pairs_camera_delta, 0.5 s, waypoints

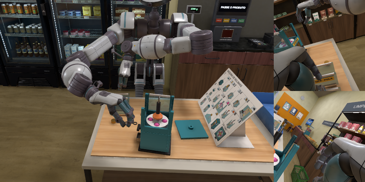R -46 128 827, 46 87 17, 71 -26 -65, 20, tips 22 38 153, 34 78 154, 9 79 154. L -107 -27 1259, -26 86 43, -17 -48 86, 6, tips 21 -39 153, 24 -77 155, 9 -55 93. Base. Camera 764, 1 -87 -50

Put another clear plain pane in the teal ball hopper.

R: position x=+0 y=+0 z=+0 grip=+1 thumb thumb_x=+0 thumb_y=+0 thumb_z=+0 middle middle_x=+0 middle_y=+0 middle_z=+0 | L: position x=+6 y=+43 z=+28 rotation rx=+0.1 ry=+0.0 rz=+0.0 grip=-1 thumb thumb_x=+0 thumb_y=+0 thumb_z=+0 index index_x=+0 index_y=+0 index_z=+0 middle middle_x=+0 middle_y=+0 middle_z=+0 | base forward=+0 left=+0 turn_left=+0.0
